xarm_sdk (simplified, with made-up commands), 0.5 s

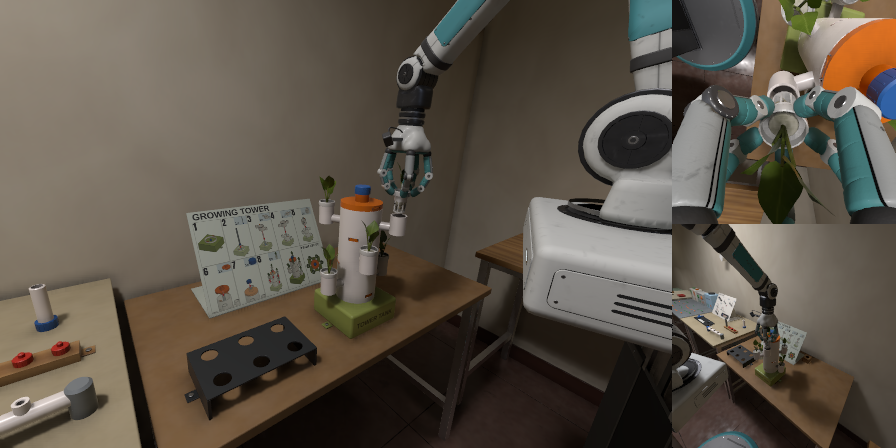R 429 -153 1121, 2 0 -100, 46 -89 1, 38, tips 0 -27 147, 26 -8 146, 16 22 146, -16 22 146, -26 -9 146. Base. Camera 199 564 1254, 47 -83 -30, -86 -51 5
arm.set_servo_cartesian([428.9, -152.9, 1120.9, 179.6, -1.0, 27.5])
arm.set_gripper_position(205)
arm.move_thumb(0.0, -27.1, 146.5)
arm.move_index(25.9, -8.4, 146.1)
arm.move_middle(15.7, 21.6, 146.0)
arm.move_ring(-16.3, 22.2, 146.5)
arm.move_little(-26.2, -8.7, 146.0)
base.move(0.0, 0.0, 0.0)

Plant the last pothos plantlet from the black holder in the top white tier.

arm.set_servo_cartesian([428.3, -152.1, 1107.7, 179.6, -1.0, 27.5])
arm.set_gripper_position(125)
arm.move_thumb(0.0, -17.8, 142.5)
arm.move_index(13.9, -5.8, 141.0)
arm.move_middle(9.5, 11.2, 140.3)
arm.move_ring(-9.0, 10.5, 140.6)
arm.move_little(-15.7, -4.9, 141.4)
